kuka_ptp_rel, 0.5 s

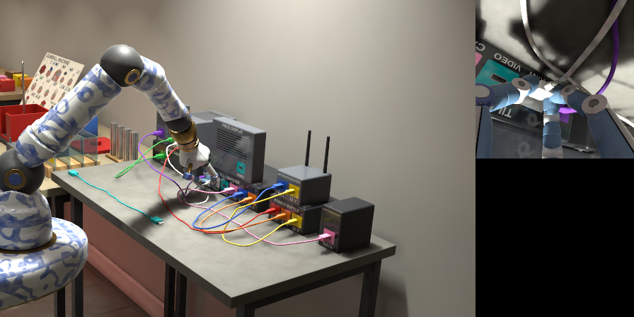R joints 29 38 46 105 -57 22 -49, 643 86 40, 52 16 -84, -21 98 6, 8, tips 0 -27 145, 0 1 145, -8 0 148. Torso joints 414. Base. Camera -424 -1419 653, 59 75 -28, 80 -60 6

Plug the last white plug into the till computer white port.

PTP_REL {A1 0.91, A2 2.12, A3 1.65, A4 -2.44, A5 1.54, A6 1.84, A7 -2.92}
GRIP(51.6)
SET_thumb({thumb_x 0.0, thumb_y 6.5, thumb_z -5.9})
SET_index({index_x -4.2, index_y -1.8, index_z -12.1})
SET_middle({middle_x 3.2, middle_y -2.1, middle_z -13.1})
